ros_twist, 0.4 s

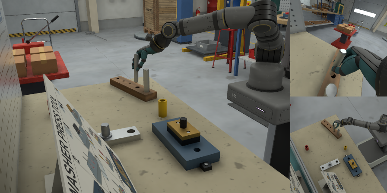R 567 -193 118, 50 7 -87, 13 -99 0, 10, tips 13 27 104, 20 49 105, 5 50 106. Base. Camera 928 846 442, -33 -86 -38, -93 37 -3

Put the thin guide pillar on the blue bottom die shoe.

twist: {linear: {x: 0.093, y: 0.165, z: 0.107}, angular: {x: 0.00, y: 0.00, z: 0.29}}
gripper: {position: 0.000}
thumb: {thumb_x: 0.000, thumb_y: 0.000, thumb_z: 0.000}
index: {index_x: -0.001, index_y: -0.003, index_z: -0.001}
middle: {middle_x: 0.001, middle_y: -0.002, middle_z: -0.003}
cmd_vel: {linear: {x: 0.000, y: 0.000}, angular: {z: 0.000}}
